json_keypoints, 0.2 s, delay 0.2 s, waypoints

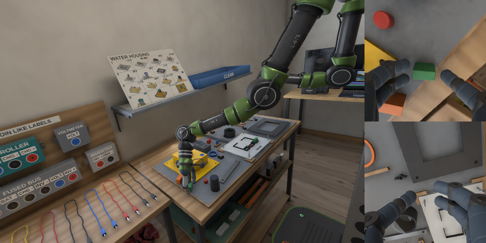R 484 -138 172, 0 0 -100, -98 17 0, 23, tips 0 -21 145, 12 20 147, -12 20 146. L 434 552 40, 2 -2 -100, -53 85 -2, 42, tips 0 30 145, 12 -29 147, -12 -29 147. Base. Camera -70 932 586, 74 -58 -35, -66 -74 -16
{"right": {"points": [484.1, -138.0, 292.0, 505.3, -142.1, 172.0, 462.6, -134.5, 172.1], "thumb": [0.0, -20.8, 145.1], "index": [11.5, 19.5, 146.6], "middle": [-11.5, 19.7, 146.5]}, "left": {"points": [431.9, 553.8, 160.0, 417.3, 577.8, 39.3, 450.2, 525.4, 40.8], "thumb": [0.0, 29.8, 145.4], "index": [11.5, -29.1, 146.7], "middle": [-11.5, -29.1, 146.7]}, "base": [0.0, 0.0, 0.000]}

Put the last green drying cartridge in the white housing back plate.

{"right": {"points": [483.7, -138.4, 292.6, 504.9, -142.7, 172.7, 462.9, -135.2, 172.6], "thumb": [0.0, -20.2, 145.0], "index": [11.5, 19.0, 146.6], "middle": [-11.5, 18.9, 146.4]}, "left": {"points": [431.5, 553.8, 159.8, 421.2, 571.3, 39.2, 446.0, 531.5, 40.4], "thumb": [0.0, 21.8, 145.4], "index": [11.5, -21.2, 146.7], "middle": [-11.5, -21.2, 146.7]}, "base": [0.2, -0.2, -0.001]}
